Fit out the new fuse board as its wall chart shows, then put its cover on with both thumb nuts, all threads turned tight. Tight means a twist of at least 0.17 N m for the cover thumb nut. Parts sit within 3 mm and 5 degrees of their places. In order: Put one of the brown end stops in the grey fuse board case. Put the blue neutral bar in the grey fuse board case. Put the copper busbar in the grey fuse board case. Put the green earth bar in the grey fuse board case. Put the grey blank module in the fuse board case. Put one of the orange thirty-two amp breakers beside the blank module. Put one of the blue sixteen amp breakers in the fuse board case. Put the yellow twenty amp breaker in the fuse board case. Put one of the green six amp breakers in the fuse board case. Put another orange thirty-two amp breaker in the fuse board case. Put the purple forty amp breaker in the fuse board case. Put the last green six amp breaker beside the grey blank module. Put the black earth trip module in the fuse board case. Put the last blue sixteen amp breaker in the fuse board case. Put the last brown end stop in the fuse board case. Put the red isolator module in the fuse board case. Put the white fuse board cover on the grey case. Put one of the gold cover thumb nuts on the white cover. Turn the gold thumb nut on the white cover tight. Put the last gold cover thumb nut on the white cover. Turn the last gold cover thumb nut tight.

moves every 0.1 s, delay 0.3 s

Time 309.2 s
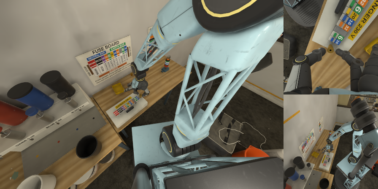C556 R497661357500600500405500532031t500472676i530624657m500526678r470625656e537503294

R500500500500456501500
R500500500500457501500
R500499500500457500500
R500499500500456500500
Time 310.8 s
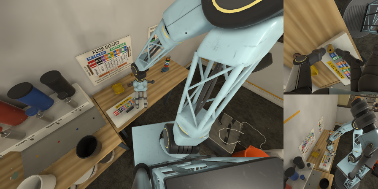C556 R497662357500600500509500400031t500472676i530624657m500526678r470625656e541503298

R500505500t500504500m500494499
Rt500504500m500494499
R500500500500502500500t500501500m500495500
R500500500500504500500m500499500
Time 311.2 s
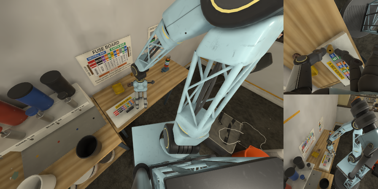C556 R497663356500600500509500400024t500474676i530624657m500522678r470625656e541504298

R500500500500515500500t500504499i500498502m500494498r500497503
R500500500500530500500t500508497i500493506m500489495r500493506
R500500500500541500500t500510497m500486494r500493506
R500500500500545500500t500509497i500492506r500492506
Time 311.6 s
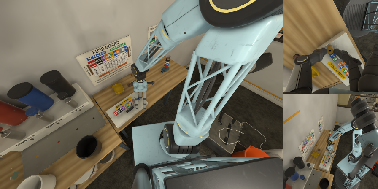C556 R497664356500600500504500400021t500475676i530624657m500519678r470625657e541504299

R500500500500545500500t500510497i500492506m500487495r500492506
R500500500500544500500i500492506r500492506
R500500500500544500500i500492505r500492505
R500500500500545500500t500509497i500492505r500492505
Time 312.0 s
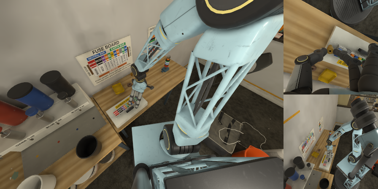C556 R497664356500600501448500414018t500477675i530616664m500517677r470616664e539504298

R501500500499545500500i500493504r500492505
R501500499499545500500i500492504r500492505
R500500499500545500500r500492505
R500500499500545500500i500494503r500494503
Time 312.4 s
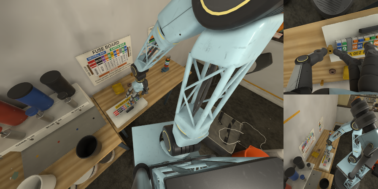C556 R497664357500600501407500462017t500477675i530606671m500517677r470607670e537504297

R500500499500544500500i500494503
R500500499500544500500
R500500499500545500500r500498501
R500500499500545500500
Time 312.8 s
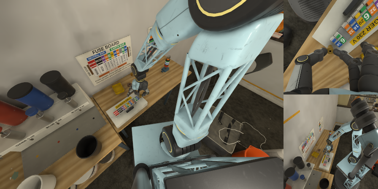C556 R497664357500600500403500526017t500477675i530599675m500518677r470598675e536504297

R500500499500545500500
R500500499500545500500
R500500499499545500500
R500500499499544500500
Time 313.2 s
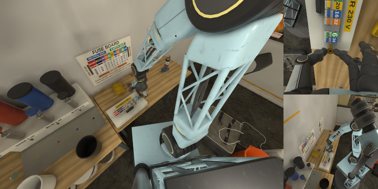C557 R497664357500600501439500579017t500477675i530595676m500518677r470596676e534504296

R500500499500544500500
R500500499500545500500
R500500499500545500500
R500500499500545500500
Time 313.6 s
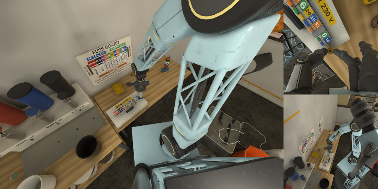C557 R497664357500600500498500600017t500478675i530595676m500518677r470596676e533504295

R500500499500545500500
R500500499500545500500
R500500499500544500500
R500500499500544500500
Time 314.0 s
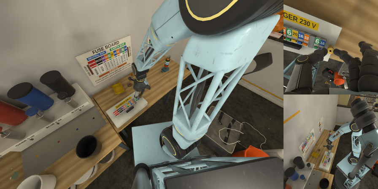C556 R498663357500600500559500581017t500478675i530595676m500518678r470596676e532503294

R500500499500545500500
R500500499500545500500
R500500499500532500500t500506498m500488496
R500502500500515500500t500502499i500504498m500494498r500504498
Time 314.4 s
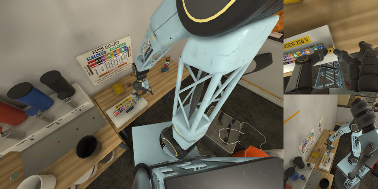C556 R498663357500600500596500529017t500478675i530595676m500518678r470596676e530503293

R500502501i500509495m500496499r500508495
Ri500511494r500510494
Rm500496499r500508495
R499500501t500501500i500500501m500498500r500500501
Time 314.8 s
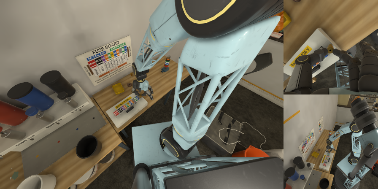C556 R498663357499600500600501492015t500479675i530596676m500516677r470597676e530503292

R499496501500499500500t500500501i500493504m500501500r500494504
R499495501500486500500t500499500
R500495501500469500500
R500497501500458500500t500495500i500508495m500506500r500508495
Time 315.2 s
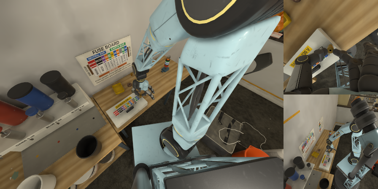C556 R498663357500600500600500492015t500478675i530605672m500517677r470605671e530503292

R500499500500456500500t500494501i500516490m500508501r500515491
R500500500500456500500i500518489r500516490
R500500500500456500500i500517488m500504501r500515489
R500500500500456500500i500511491r500511491
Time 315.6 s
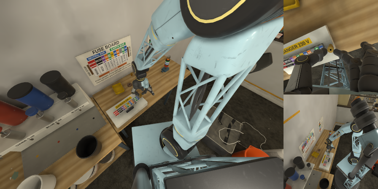C556 R497661357500600500594500535020t500476675i530602673m500520677r470603672e531503291

R500500500500456500500i500507494m500502500r500508493
R500500500500456500500m500501500r500505496
R500500500500456500500
R500500500500456500500
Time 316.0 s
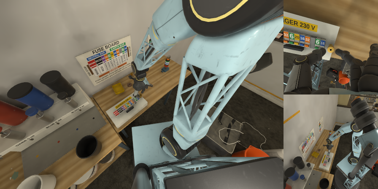C556 R497661357500600500554500584029t500472676i530621660m500525678r470621660e532503292

R500500500500456500500
R500500500500455501500
R500500500500455501500
R500500500500456500500
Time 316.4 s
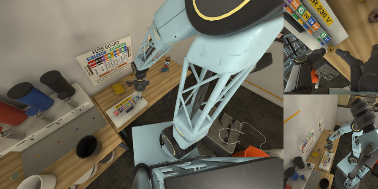C556 R497661357500600500493500600030t500472676i530624657m500526678r470625657e533503293

R500500500500456500500
R500500499500456500500
R500500499500456500500
R500499499500456500500
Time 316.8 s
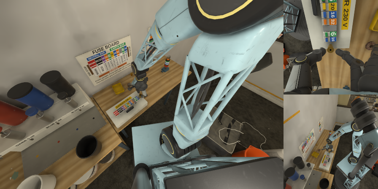C556 R497661357500600500435500576030t500472676i530624657m500526678r470625657e535503293

R500500500500456500500
R500501500500456500500
R500503500500457500500
R500503500500469500500
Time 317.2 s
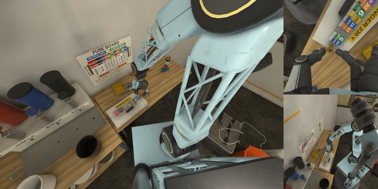C556 R497661357500600500402500522030t500472676i530624657m500526678r470625657e536503294

R500502500500486500500
R500500500
hold
hold
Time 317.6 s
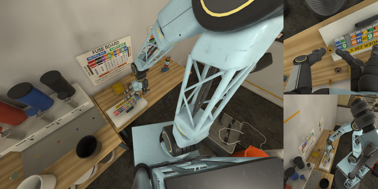C556 R497662357500600500404500471030t500472676i530624657m500526678r470625657e537503295

hold
R501505500499500502500t500502500m500498500
R501509500499500504500t500505500m500496500
R501508501m500496500
R501503500t500505500m500496500
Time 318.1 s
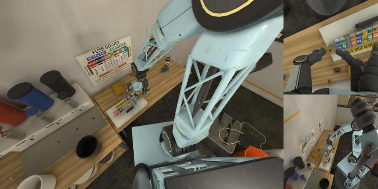C556 R497662357500600500404500470030t500472676i530624657m500526678r470625657e537503295

Rt500499500m500496500
Rm500496500
R500500500500502501500t500501500m500500501
R500500500500506501500t500516495i500497503m500480492r500498502
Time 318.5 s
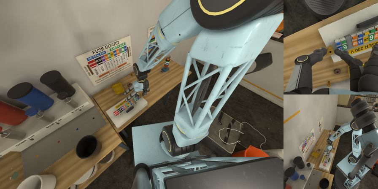C556 R497665357496600499405496470022t500476676i530624657m500521678r470625657e537504298

R500500500500516500500t500530487i500493506m500460478r500495505
R500500500500525500500t500538479i500493506m500448463r500491507
R500500500500530500500i500492506m500448464r500491507
R500500500500531500500t500537479i500492506r500492506
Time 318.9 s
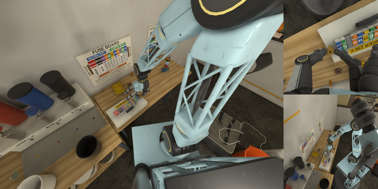C556 R497665357496600500403496476019t500477676i530623658m500519678r470624658e537504298

R499499502500531500500t500536481i500492506m500448465r500492505
R500499503500530500500i500492505r500492505
R500499503500520500500i500492505r500492505
Ri500493504r500492505
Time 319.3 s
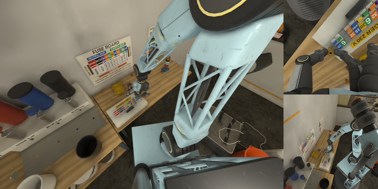C556 R498665356496600501402496518016t500480674i530613666m500519677r470613666e536504297

Ri500493504r500492505
Ri500494503r500493504
R500499501500502500500
R500499501500512500500i500496502m500448464
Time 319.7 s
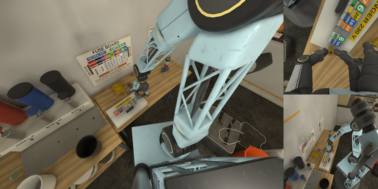C556 R497665356496600501408496539016t500480674i530604672m500519677r470603672e535503296

R500499501500523500500
R500499501501529500500i500496501r500499500
R500499501500529500500
R500499501500519500500
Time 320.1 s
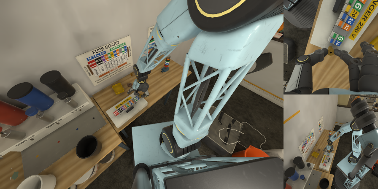C556 R497665356496600502412496548016t500480674i530599675m500519677r470598675e535503296

Ri500499501r500497501
hold
hold
R500499500500513499500
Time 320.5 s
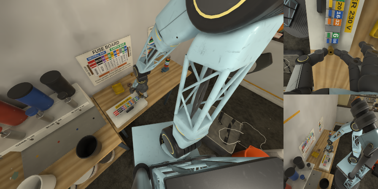C556 R498665357497600503431495572016t500479675i530595676m500519677r470597675e534503295

R500499500500525499500
R500499501500531500500
R501499501500529500500
R503499502500519500500
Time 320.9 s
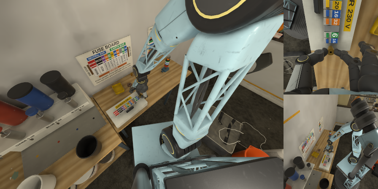C556 R497665357498600504439496579016t500479675i530594677m500519677r470594676e534503294

R504499502500508500500
hold
R506499502m500449465
R505499502t500527487m500459477
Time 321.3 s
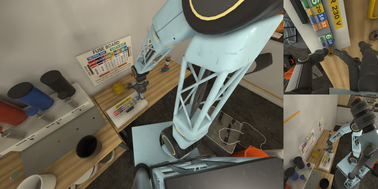C556 R497665356498600504467496594014t500481674i530594677m500518677r470594676e533503294

R505500502t500510496m500485494
R505500502500500499500t500499500m500499500
Rm500501500
R505500502500501500500
Rt500500499m500499499
R502498500t500499499m500501499
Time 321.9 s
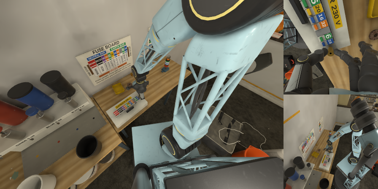C556 R497665357498600504467496594018t500478675i530594677m500520678r470594676e533503294

R501492501500499499500t500494500i500510495m500506500r500510495
R499484504500496499500t500489501i500517491m500511500r500517491
R494479517501486499500t500488501i500523486m500511500r500520488
R490479531501474498500t500492501i500519487m500507500r500516489
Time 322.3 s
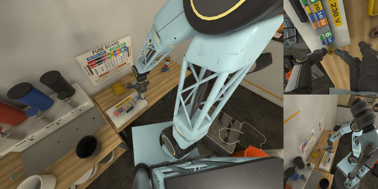C557 R498664357498600504468496595023t500476675i530595677m500522678r470595676e533503294

R487485543501465497500r500514490
R485492549502461497500t500499500i500507494r500510492
R485497551503459497500i500504496r500506495
R484499551504458498500i500503497
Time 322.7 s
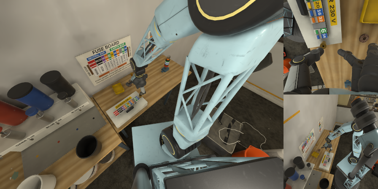C556 R494656366499600505445495584044t500465676i530619662m500533678r470616664e534503292

R484500550504458499500
R485501551505459499500
R485501551505459500500r500505496
R485500551505459501500
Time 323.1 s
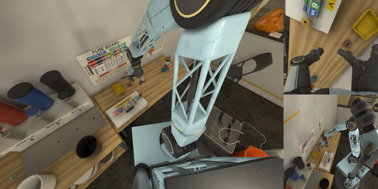C556 R488655387499600508408496538045t500465676i530624658m500533678r470621660e531507305

R486500550505459501500r500503497
R486501549505460502500
R485506549505460503500
R486512550504460503500
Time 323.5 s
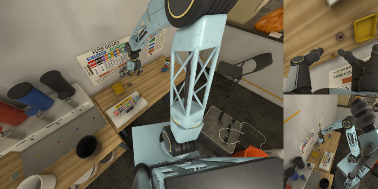C556 R481655408494599512402496480045t500465676i530624657m500533678r470625657e532513321

R489524542503467503500e514532547
R492534530503476503500e509532541
R495532515502487502500
R498523505501495501500
